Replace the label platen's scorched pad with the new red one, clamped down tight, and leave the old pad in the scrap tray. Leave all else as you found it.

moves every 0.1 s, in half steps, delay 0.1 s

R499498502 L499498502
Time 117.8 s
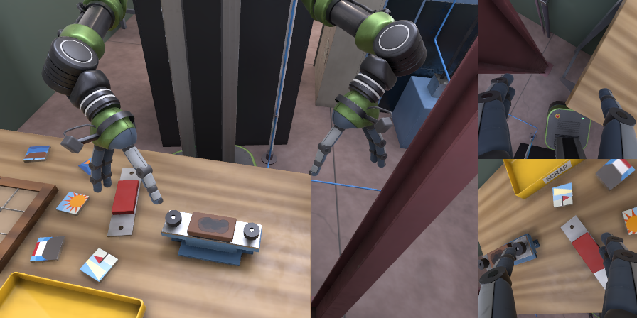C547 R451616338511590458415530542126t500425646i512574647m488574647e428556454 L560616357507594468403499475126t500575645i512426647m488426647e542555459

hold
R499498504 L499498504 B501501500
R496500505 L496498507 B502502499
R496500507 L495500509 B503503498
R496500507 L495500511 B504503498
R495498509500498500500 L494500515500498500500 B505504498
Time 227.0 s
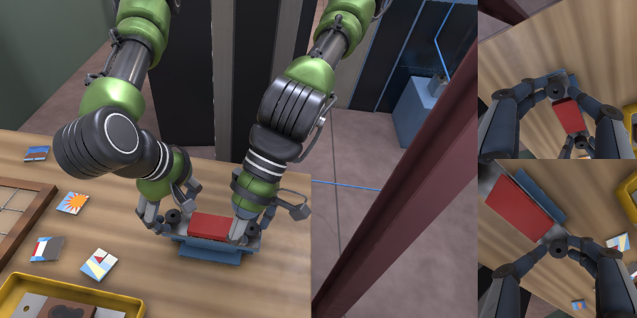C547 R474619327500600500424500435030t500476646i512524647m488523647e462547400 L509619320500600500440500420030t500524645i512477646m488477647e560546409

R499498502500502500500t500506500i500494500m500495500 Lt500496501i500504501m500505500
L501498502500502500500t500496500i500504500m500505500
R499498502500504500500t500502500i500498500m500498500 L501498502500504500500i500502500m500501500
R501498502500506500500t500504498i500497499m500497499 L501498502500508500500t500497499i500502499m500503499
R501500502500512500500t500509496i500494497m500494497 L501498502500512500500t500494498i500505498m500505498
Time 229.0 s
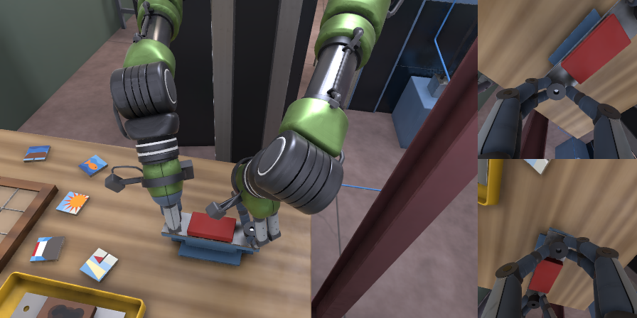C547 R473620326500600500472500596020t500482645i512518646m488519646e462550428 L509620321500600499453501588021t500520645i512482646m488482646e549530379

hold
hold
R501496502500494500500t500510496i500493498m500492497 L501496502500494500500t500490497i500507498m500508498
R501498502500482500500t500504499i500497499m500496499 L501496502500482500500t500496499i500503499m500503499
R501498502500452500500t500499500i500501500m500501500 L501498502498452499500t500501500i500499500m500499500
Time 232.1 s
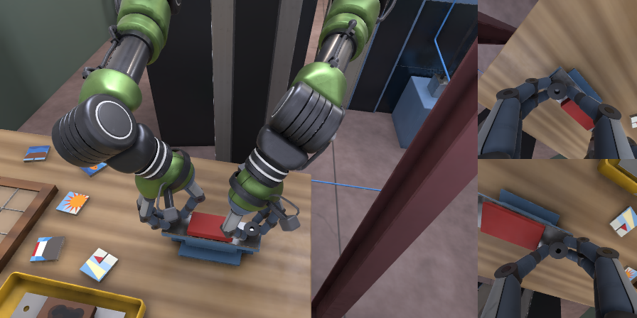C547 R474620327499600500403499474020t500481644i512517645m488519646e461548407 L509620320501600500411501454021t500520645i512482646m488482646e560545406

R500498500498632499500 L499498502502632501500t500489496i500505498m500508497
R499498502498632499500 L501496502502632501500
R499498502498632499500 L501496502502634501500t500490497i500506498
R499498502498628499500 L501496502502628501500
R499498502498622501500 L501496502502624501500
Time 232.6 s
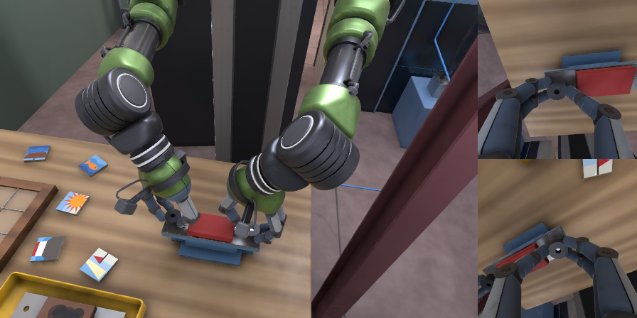C547 R474620326500600501423499563020t500481645i512517646m488519646e462550422 L509620321501600499411501545020t500520644i512483646m488482646e555538390

R500498500496598501500 L501496504502598501500
R502496501496560501500 L501496504502560501500
L501496504502526499500
hold
R502498501
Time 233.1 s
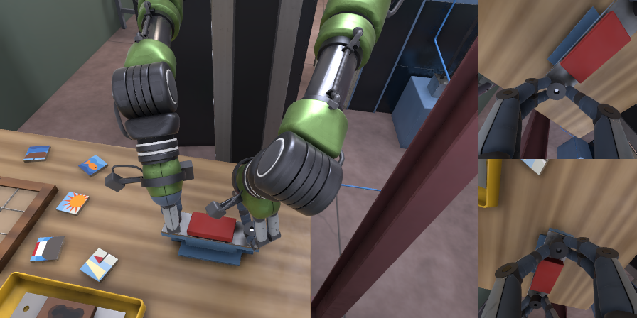C547 R473620326500600500474500597020t500481645i512518646m488519646e462550429 L509620321500600500454500589020t500519644i512482646m488482646e549530379

L501496502
Rt500508497i500495498m500492497 Lt500493498i500505499m500507498
R501498502500494500500t500503499i500498499m500497499 L501496502500494500500t500498499i500502499m500502499
R501498502500484500500t500499500i500501500m500501500 L501496502500484500500t500501500i500499500m500499500
R501498502500452500500t500497500i500502500m500502500 L501496502500452500500t500502500i500498500m500498500
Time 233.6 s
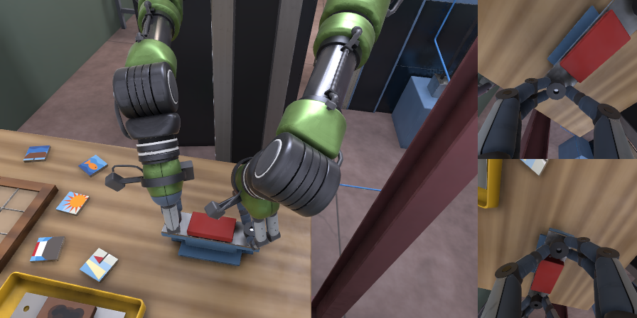C547 R473620326500600500473500596021t500481645i512519646m488520646e462550428 L509620321500600500453500588022t500520644i512481646m488481646e548529378

R501498504500420500500t500497500i500502500m500503500 L501496502500420500500t500502500i500498500m500498500
R501498504500390500500m500502500 L501498502498390499500
R503496503500376500500 L501496502498376499500i500499500
R504494501498366499500i500501500 L502496501498368501500
R504494501498364499500 L502498501499366502500
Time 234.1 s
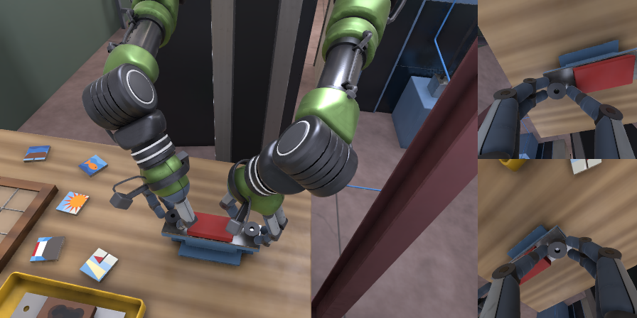C547 R474620327499600501420499560027t500477645i512521646m488523646e462550424 L509619320501600500409501542026t500522644i512479646m488479646e554537389

R501496502501364498500 L502500501499364502500
R501500502501364498500 L499502502499364502500
R499500502502370499500t500499500i500501500 L499500502498370501500
R501500502502376501500 L499500502498378501500
R501498504502398501500t500498500i500502500 L500498500498398501500
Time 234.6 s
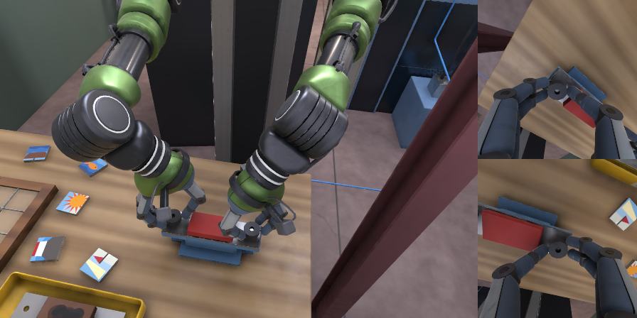C547 R474620327500600499405500468028t500477645i512522646m488523646e461549408 L509620320501600501414501448027t500522645i512479646m488479646e559545405

R503498505502434501500 L500498500498434501500
L499498502498468501500
Li500499500m500499500
R499498502500498500500t500500501i500500501
Lt500501500i500498500m500499500
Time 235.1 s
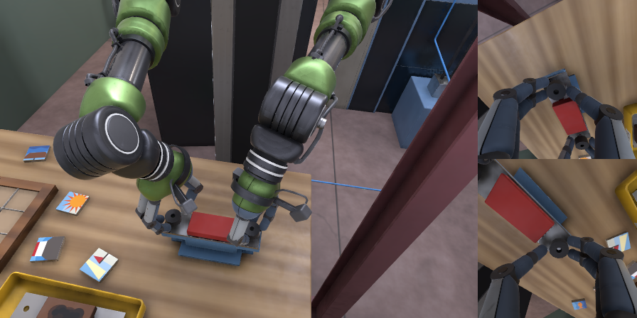C547 R474620327500600500424500435030t500476645i512523646m488523646e462547400 L509620320500600500440500420027t500522644i512479646m488478646e560546409

hold
Rt500502500i500498500m500498500 Lt500500501i500501500m500502500
R502500501500502500500t500506500i500494500m500495500 Lt500497501i500504500m500504500
L501498502500502500500
R502500501500504500500i500495500m500495500 L501498502500504500500t500496500i500504500m500504500
R501498502500506500500t500502499i500498499m500499500 L501498502500506500500t500497499i500501500m500502500
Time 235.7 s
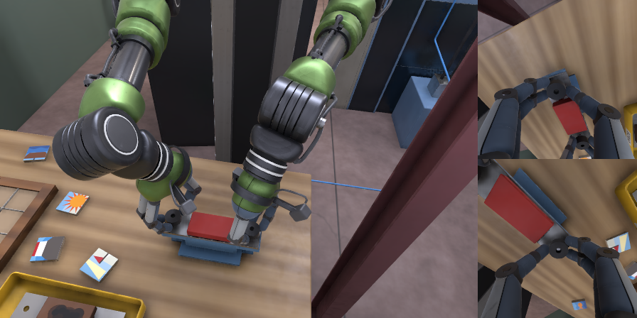C547 R474620327500600500424500435023t500480646i512520647m488520647e462547400 L509620320500600500439500421024t500521646i512480646m488480646e560546409

R501498502500512500500t500507497i500494498m500495498 L501500502500512500500t500493497i500504498m500505498
R501498502500520500500t500511495i500492496m500493497 L501500502500520500500t500488495i500508497m500508497
R500498500499548502500i500491497m500492497 L501500502500548500500
R500498500498580501500t500511496i500491497 L501498502500578500500t500491497i500507498m500506498
R500498500498608501500 L501498504500606500500t500492498
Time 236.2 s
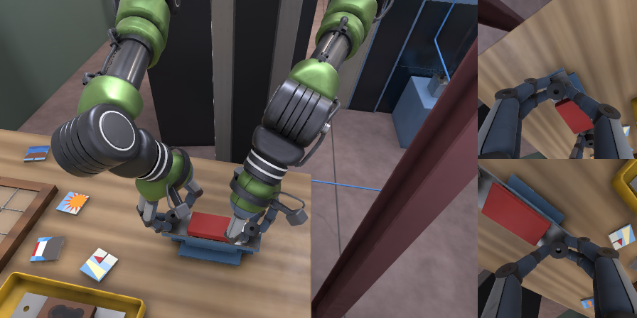C547 R474620327500600501414500449020t500481645i512519646m488518646e461547402 L509620320500600500426500432021t500519645i512481646m488482646e560546408

R500498500498622499500 L501498504500622500500t500490497i500507498m500507498
R500498500498630499500 L501498504500630500500t500489496i500508498
R500498500498632499500 L501498502501634502500t500488496m500507498
R500498500498632499500 L501498502501634502500
R500498500498632499500 L501498502502634501500
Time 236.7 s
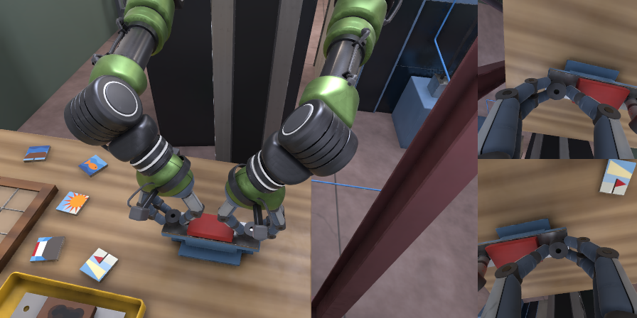C547 R474620326499600501406499535020t500481645i512519646m488518646e462550416 L509620320501600499401501514021t500520645i512481646m488483646e558542398

R500498500498630499500 L503498503502630501500
R500496500498624501500 L503498503502624499500
R500496500496604501500 L503496503502606499500
R500496500496568501500 L501496504502568499500
hold
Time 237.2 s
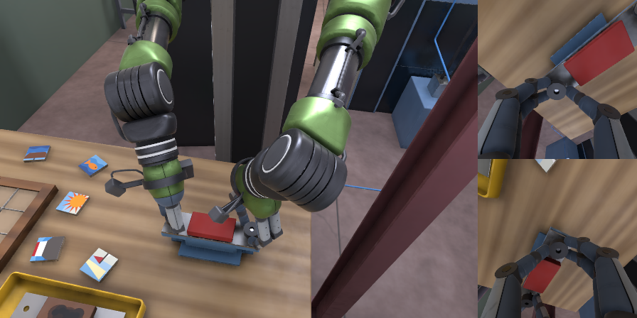C547 R473620326500600501467499594020t500481645i512519646m488518646e462550427 L509620321500600499448501585021t500520645i512481646m488483646e550532381

L501496502502510501500
Lt500492498i500507498m500506498
Lt500493498i500506498m500505498
Rt500508497i500492498m500493498 L501498502t500494498i500505498
R502496501500496500500t500504499i500497499m500497499 L501498502500496500500t500497499i500502499m500502499
R502496501500488500500t500499500i500501500m500501500 L501498502500488500500t500500499i500499500m500499500
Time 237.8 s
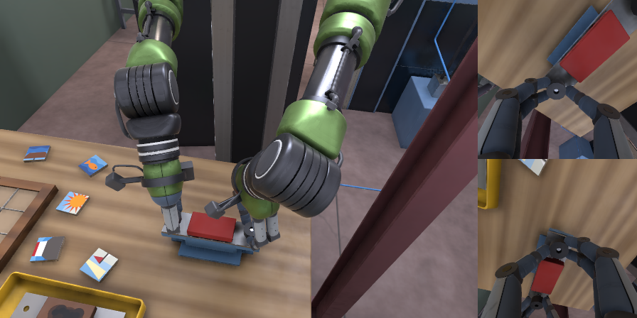C547 R473620326500600500475500597020t500481645i512519646m488519646e462550428 L509620321500600500455500589022t500520645i512481646m488482646e548529378

R501498502500458500500t500498500i500502500m500502500 L501498502498458499500t500502500i500498500m500498500
R501498504500424500500t500497500i500502500m500503500 L501498502498424499500t500503500i500497500m500497500
R501498504500394500500t500497500i500502500 L501496502498394499500
R503496503500378500500 L501494502500378500500
R504494501500368500500 L501496502499370502500m500498500
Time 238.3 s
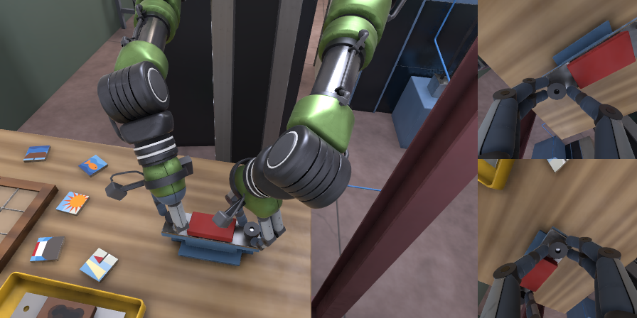C547 R473620326499600501443499582027t500478645i512522647m488522646e462550426 L509620320501600499426501568028t500523645i512478646m488479646e552535385

R503496503501366498500 L502498501499366502500
R501496502501364498500 L502500501499366502500t500501500
R501498502501364498500 L500502500498364501500
R501500502501368498500 L499502502498368501500i500499500
R501500502500376500500 L499500502498376501500
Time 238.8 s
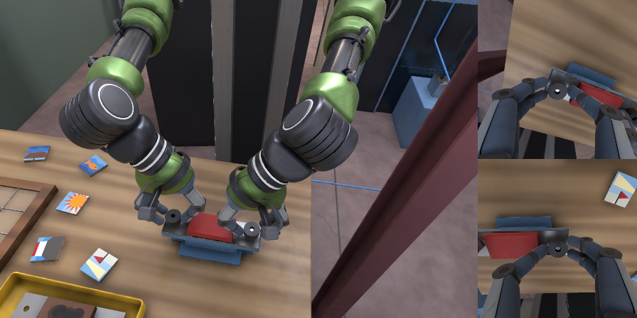C547 R474619327499600500400499499028t500477645i512523647m488522646e461549412 L509620320501600501402501478030t500524645i512477646m488477646e559544401

R501500504502390501500 L499498502498392501500
R501500504502426501500t500499500m500501500 L498498501498426501500
L498498501
Rt500498500
R500498500500498500500
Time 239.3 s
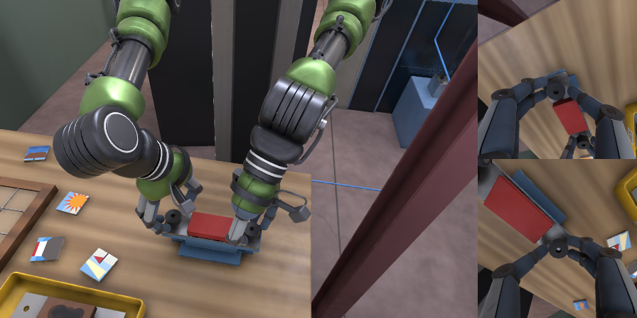C547 R474620327500600500424500436029t500477645i512523647m488523646e462547401 L509620320500600500439500421031t500524645i512477646m488477646e560546409

hold
hold
R501498502i500498499
Rt500504500i500494499m500496500 Lt500496500i500504500m500504500
R501498502500502500500i500495500 L501498502500502500500
R501498502500506500500i500496500m500496500 L501498502500504500500
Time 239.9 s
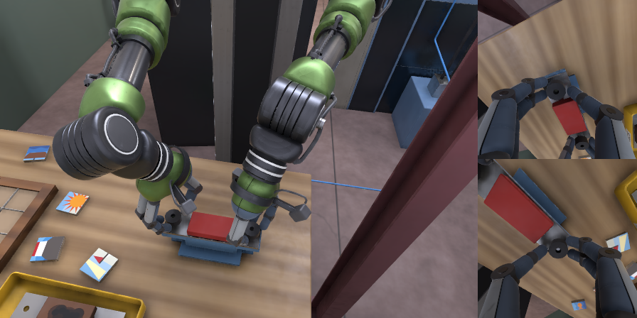C547 R474620327500600500424500435027t500477645i512520646m488522646e462547400 L509620320500600500440500420028t500523645i512478646m488478646e560546409

R501498502500508500500t500504500m500496500 L501498502500508500500t500496500i500504500m500499500
R501500502500514500500t500502499m500498499 L501500502500514500500t500498500i500501500m500502500
R501500502500522500500t500506498i500495498m500495498 L501500502500524500500t500495498i500503499m500505499
R501500502500552500500t500509496i500492497m500492497 L501500502500552500500t500497499
R501498502500584500500 L501498504500584500500t500495498i500504499m500506498
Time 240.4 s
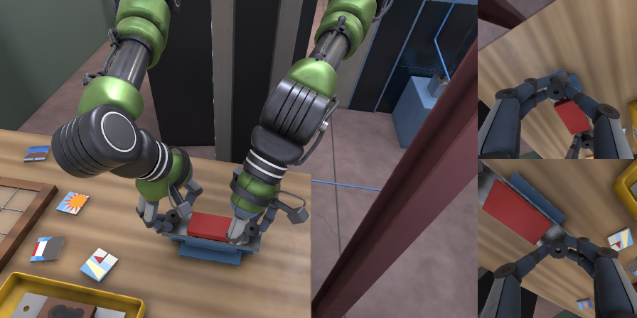C547 R474620327500600500418500443022t500480645i512518646m488520646e461547401 L509620320500600500432500427022t500520645i512481646m488480646e560546409

R501498502500612500500t500510497i500492498m500491498 L501498504500612500500t500493498i500504499
R500498500500626500500t500510497i500492498m500490497 L501498504500626500500t500492497i500505499m500506498
R500498500498630499500 L501498504501630502500t500490496i500505498m500507498
R500498500498632499500 L501498504501632502500t500489496i500505498
R501498502498632501500m500491497 L501498504501632502500
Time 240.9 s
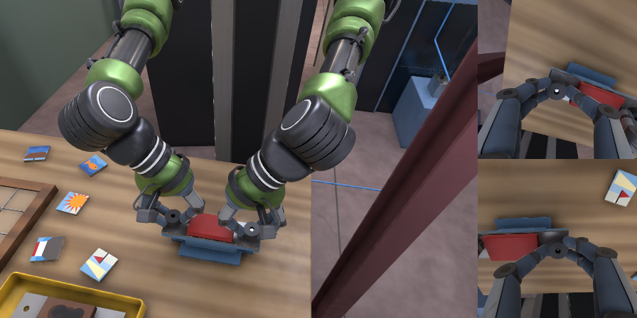C547 R474620326500600501402499520020t500480644i512516646m488519646e461549413 L509620320501600499400501499021t500519644i512483646m488481646e559543400

R500498500498632501500 L501498504502632501500m500508497
R500498500498628501500 L503498505502628501500i500506498
R500498500498622499500 L503496503502622501500
R502498501496598499500 L503496505502598501500t500494498i500503499m500505499
R502496501496560499500 L501496502502560501500t500493498
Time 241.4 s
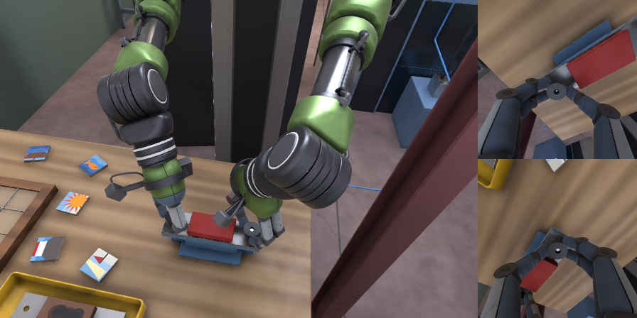C547 R473620326500600501458499591020t500480644i512516646m488519646e462550426 L509620321500600499439501580021t500519644i512482645m488481646e552533383

hold
Lt500494498
R502498501
Lm500506498
Rt500508498i500494498m500493498 Lt500496499i500503500m500504499
R502498501500494500500t500502499i500498499m500497499 L501498502500494500500t500499500i500501500m500502500
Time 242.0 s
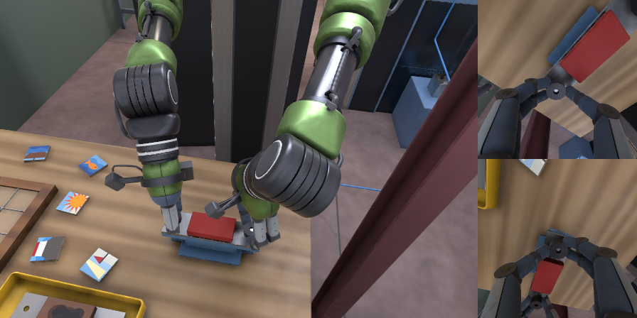C547 R473620326500600500475500597020t500481644i512517646m488519646e462550429 L509620321500600500455500589021t500519644i512482646m488480646e548529378

R502498501500484500500t500499500i500501500m500501500 L501498502500484500500t500501500i500499500m500499500
R501498502500452500500t500498500i500502500m500502500 L501498502498452499500t500502500i500498500m500498500
R501498504500418500500t500497500i500502500m500502500 L501496502498418499500t500502500i500497500m500498500
R503498505500390500500 L501496502500390500500m500498500
R505496504500374500500 L501494502500376500500
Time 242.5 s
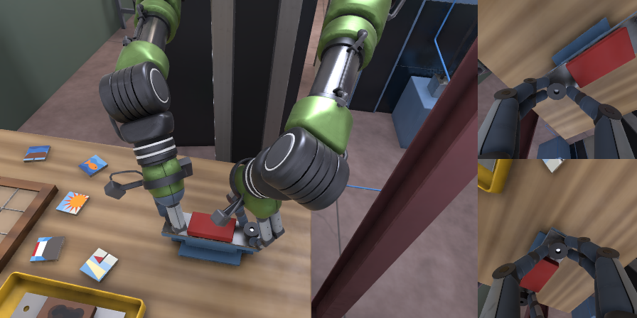C547 R473620326500600501447499585026t500477645i512520646m488522646e462550427 L509620320501600499430501571026t500522645i512479646m488478647e551533382

R504494501498368499500 L502496501499368502500
R504494501498364499500i500503500 L502498501498366501500
R501496502501364498500m500501500 L502500501498364501500
R501498502501364498500 L499502502498366501500
R501500502502370499500t500499501 L499502502498370501500
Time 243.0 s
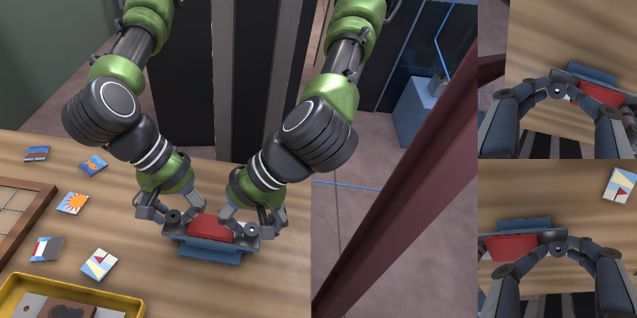C547 R474619327499600500400499505028t500477644i512522646m488522646e461550415 L509620320501600500401501484028t500523645i512478646m488477647e558543399

R501500502502378501500 L500500500498378501500t500499499
R501500502502398501500t500499501 L500498500497396503500
R501500504502434501500 L500498500497434503500
Rt500499500
R501500504500490500500 L499498504500490500500t500501501
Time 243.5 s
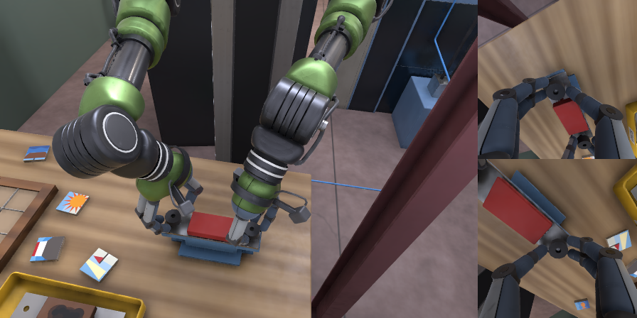C547 R474620327500600500423500436030t500476646i512523646m488523646e462547401 L509620320500600500438500422027t500522644i512478646m488477647e560546409

L499498504t500502501i500499500
R502498501500500500500 Lt500502501
Li500498501
Rt500502500i500498500m500498500 Lt500498501i500501501m500503500
Rt500505500i500495500m500495500 L501500502500502500500t500496500i500504500m500505500
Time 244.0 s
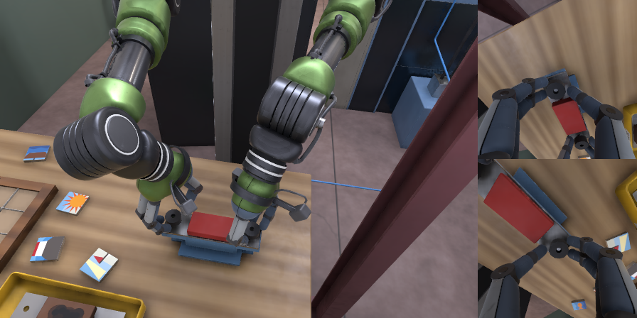C547 R474620327500600500424500435030t500475645i512523646m488523646e462547400 L509620320500600500440500420030t500524645i512477646m488477647e560546409

R501498502500502500500 Lt500495500i500505500m500505500
R499498502500504500500t500505500i500495500m500495500 L503498503500504500500t500498499i500502499m500502499
R501498502500508500500t500501499i500499499m500499499 L501498502500506500500t500494498i500505498m500504498
R501500502500512500500t500506497i500495498m500495498 L501498502500512500500t500490496i500508497m500508497
R501500502500520500500t500511496i500492497m500492497 L501498502500520500500t500487495i500509497m500509497
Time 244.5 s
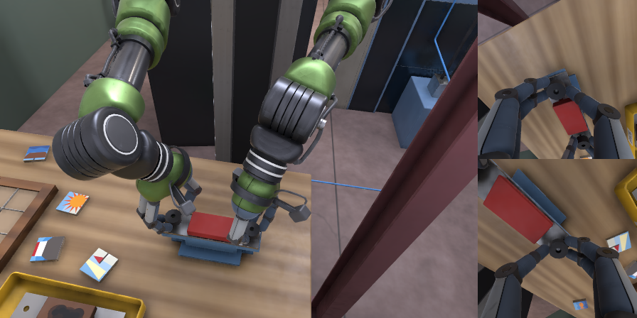C547 R474620327500600500422500437023t500479645i512520647m488520647e462547400 L509620320500600500438500422023t500520645i512480646m488481646e560546409

R501498502498546499500t500511496i500491497m500491497 L501498502500548500500i500509497
R499498502498578501500i500491497 L501498504500580500500
R499498502499608502500t500511496i500491497m500491497 L501498504500608500500
R500498500500622500500 L501498504500622500500
R500498500500630500500m500492498 L501498504501630502500
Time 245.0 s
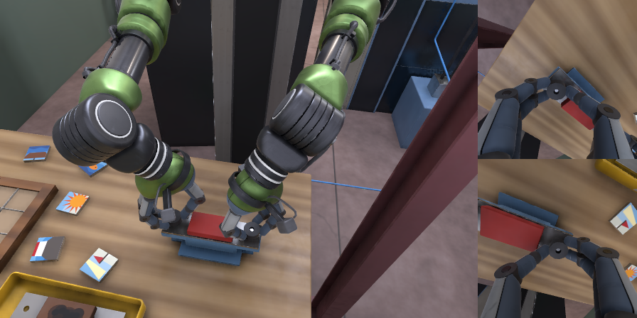C547 R474620327499600500402499479020t500481644i512518646m488518646e461548407 L509620320501600500409501459021t500519645i512481646m488482646e560545406

R500498500498632499500 L501498504501632502500
R499498502498634499500 L503498505501634502500
R499498502498632499500 L503498503502634501500
R499498502498630499500 L503496503502630501500
R499498502498624501500 L503496503502624499500
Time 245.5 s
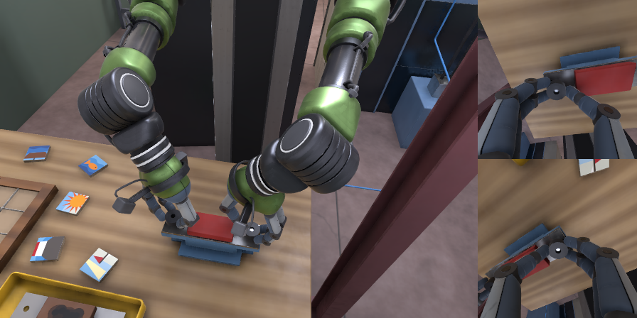C547 R474620326500600501426499568020t500481644i512518646m488518646e462550422 L509620321500600499414501551021t500519644i512481646m488482646e555539391

R500496500496604501500 L503496505502604501500
R502496501496568501500 L503496505502568501500
hold
hold
L501496502
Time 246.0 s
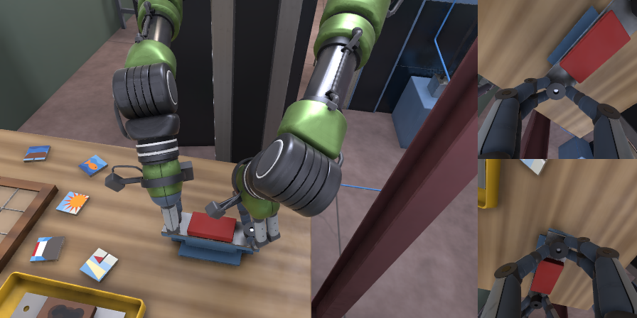C547 R473620326500600500475500597020t500481644i512518646m488518646e462550428 L509620321500600500455500589021t500519644i512481646m488482646e549529378

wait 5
L501494502
hold
hold
hold
R502498501500494500500t500506498i500494498m500494498 L501494502500494500500t500493498i500506499m500505499
R501498502500484500500t500501500i500499500m500499500 L501494502500484500500t500499500i500501500m500501500
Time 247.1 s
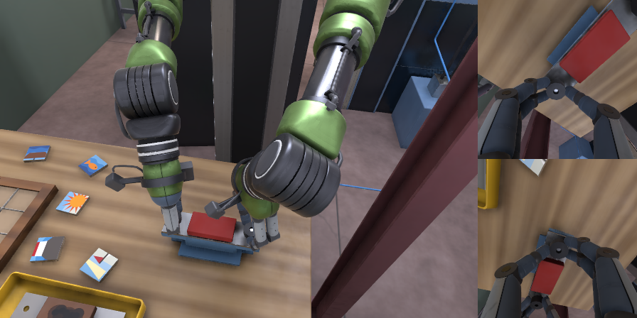C547 R473620326500600500475500597020t500481644i512519646m488518646e462550429 L509620321500600500455500589021t500519644i512481646m488482646e549529378

R501496502500452500500t500499500i500501500m500501500 L501494502500452500500t500501500i500499500m500499500
R501496504500418500500t500497500i500502500m500502500 L502494501498420499500t500502500i500498500m500498500
R501496502500390500500i500502500m500503500 L502494501498390499500
R503496503500374500500 L501494502500376500500
R504494501498368499500t500499500 L501496502499368502500t500500499
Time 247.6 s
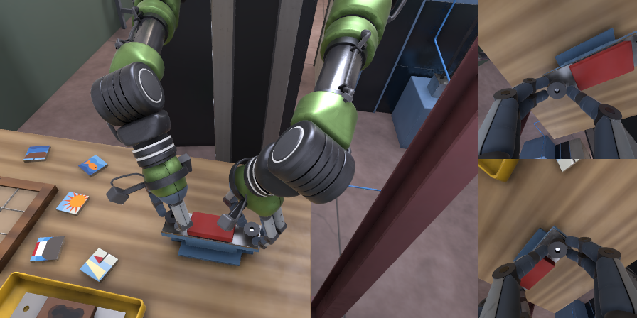C547 R473620326499600501433499574026t500478645i512521646m488521647e462550426 L509619320501600499419501558026t500522645i512479646m488479646e553535385

R503494503498364499500 L501500502499366502500
R501496502501364498500 L501502502498364501500
R501498502501364498500i500501500m500501500 L501502502498364501500
R501500502502370499500t500499501 L502502501498370501500
R501502502502376501500i500502500m500501500 L500500500498378501500
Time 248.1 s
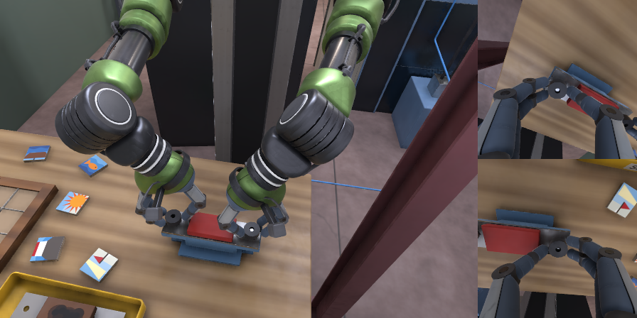C547 R474619327500600499401500485028t500477645i512522646m488522647e461549411 L509619320501600500406501465027t500522644i512478646m488479646e559544402

R501502504502396501500t500499501m500501500 L500498500498398501500
R501500502502434501500t500499500 L499498502498434501500t500499500
L499498502498468501500m500499500
R501498502500492500500
Lm500499499
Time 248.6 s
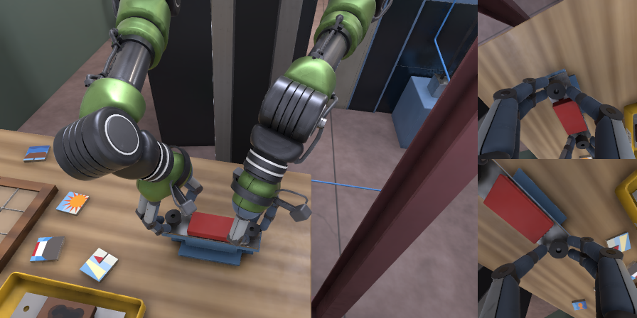C547 R474620327500600500424500435030t500476645i512524646m488523647e462547400 L509620320500600500439500421027t500522644i512478646m488478647e560546409

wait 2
Lt500501501i500499500m500499501
L499500502t500502501m500499501
Lt500502501i500498500
L501502504
hold
L501500502t500501500
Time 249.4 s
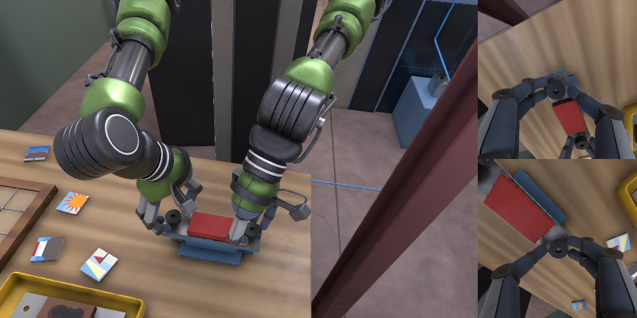C547 R474620327500600500424500435031t500476645i512524646m488523647e462547400 L509620320500600499440500420030t500524645i512477646m488477647e560546409

hold
hold
Rt500505500i500495500m500495500 Lt500495500i500505500m500505500
R501498502500502500500 L501498502500502500500t500495500
R501498502500506500500m500495500 L501498502500504500500m500505500
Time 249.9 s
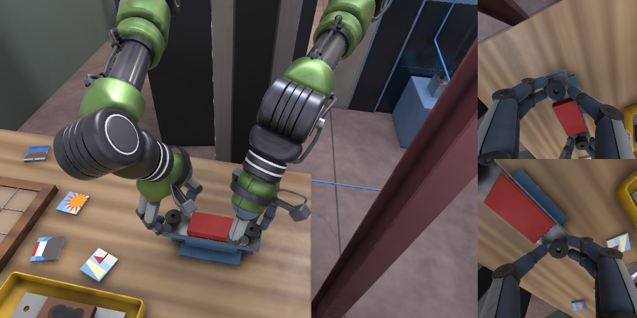C547 R474620327500600500424500435027t500478645i512522646m488522647e462547400 L509620320500600499439500420027t500522645i512478647m488478647e560546409

R501498502500508500500t500501500i500501500m500499500 L501498502500508500500t500499500i500501500m500501500
R499500502500514500500t500503498i500498499m500496498 L501500502500514500500t500497499i500502499m500504499
R499500502500522500500t500507497i500495498m500493497 L499500502500524500500t500494498i500504499m500505498
R499500502500552500500t500508497i500494498m500492497 L501500502502552501500
R501498502500584500500t500508498 L501498504502584501500t500493497i500505498m500506497
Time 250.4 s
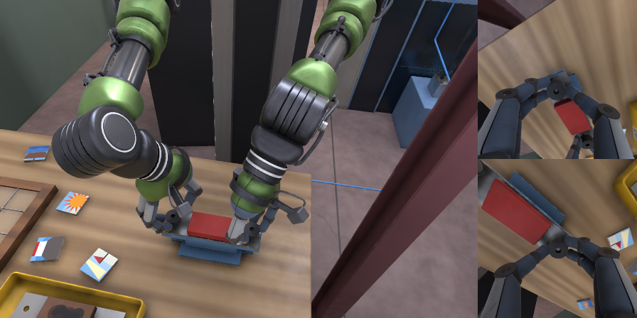C547 R474620327500600500418500443021t500481645i512518646m488520646e461547401 L509620320501600500432500427022t500520645i512481646m488480647e560546409

R502498501500612500500m500493498 L501498504502610501500m500506498
R502498501500624500500t500509497i500495499m500492498 L499498504499626502500t500491497m500506498
R500498500498630499500t500508497i500496499m500493498 L499498504499630502500t500490497i500504499m500507498
R500498500498632501500 L501498504499632502500t500489496i500506498
R500498500498632501500t500509497i500495499m500492498 L501498504502632501500t500491497i500505499
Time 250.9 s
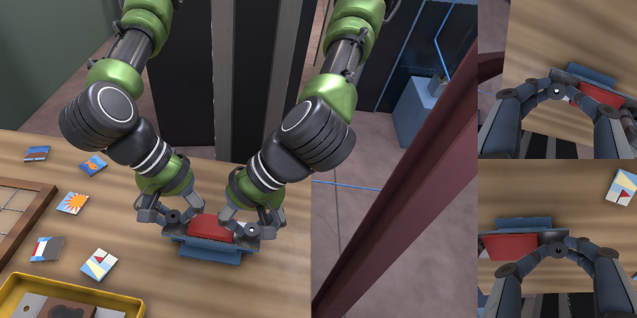C547 R474620326500600501402500521020t500481645i512518646m488519646e461549413 L509620320501600500400501499021t500519645i512482646m488481646e558543400

R499498502498632501500t500510496i500494498 L501498504502632501500t500494498i500503499m500505499
R499498502498628499500t500511496i500493498m500491497 L501496504502628501500
R498498501498622499500 L501496504502622501500
R500496500496596499500i500494498 L501496504502598501500
R500496500496558501500 L501496504502560501500m500506498
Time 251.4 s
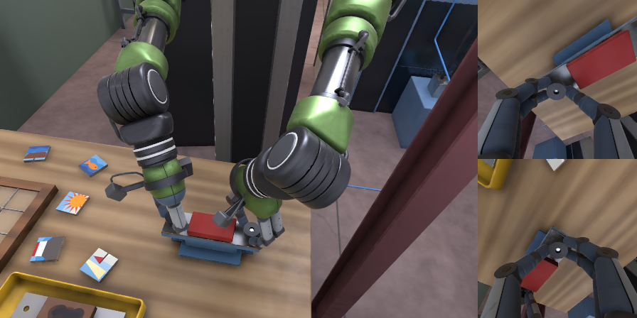C547 R473620326500600501458499591020t500481644i512517646m488519646e462550427 L509620321500600499439501580021t500519644i512482646m488481646e552533383

hold
hold
Lt500493498i500506499m500508498
R502496501500500500500 Lt500491497i500507498m500509497
Lt500490497i500508498m500510497
Lm500511497
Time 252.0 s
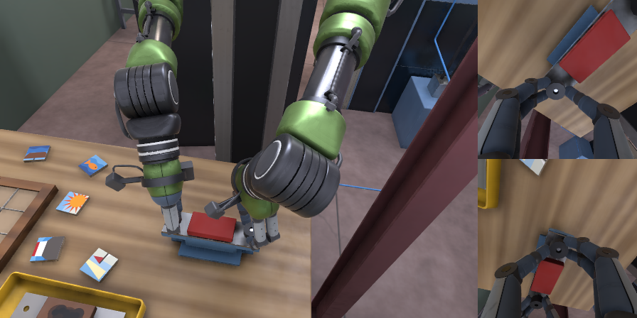C547 R473620326500600500474500597020t500482644i512518646m488519646e462550429 L509620321500600500455500589021t500519644i512482646m488480646e548529378

Rt500507498i500494498m500493498 Lt500493498i500506498m500508498
R499498502500494500500t500502499i500498499m500497499 L501496502500494500500t500498499i500502499m500503499
R499498502500484500500t500499500i500501500m500501500 L501496502500484500500t500501500i500499500m500499500
R501498502500452500500t500498500i500502500m500502500 L501496502500452500500t500502500i500498500m500498500
R501496504499420502500t500497500i500502500m500502500 L502496501498420499500t500503500i500497500m500497500
R503496505500390500500t500498500 L502496501498390499500
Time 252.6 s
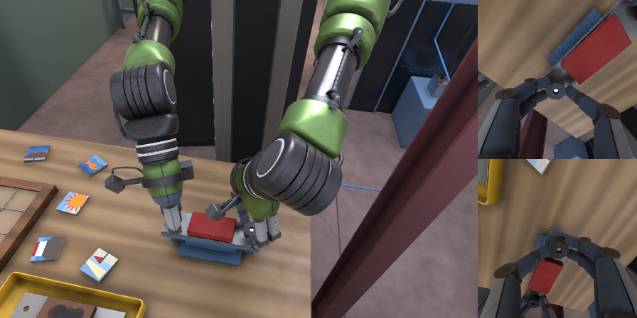C547 R473620326500600500466500594023t500480645i512520646m488521647e462550428 L509620321500600500447500585024t500520645i512480646m488478647e549530379

R503496505500374500500 L501494502498376501500m500499500
R503494503500366500500i500501500 L501496502499368502500
R504494501500364500500 L501498502499366502500
R502496501501364498500 L500500500499364502500i500499500
R501500502501364498500 L500502500498364501500t500501500
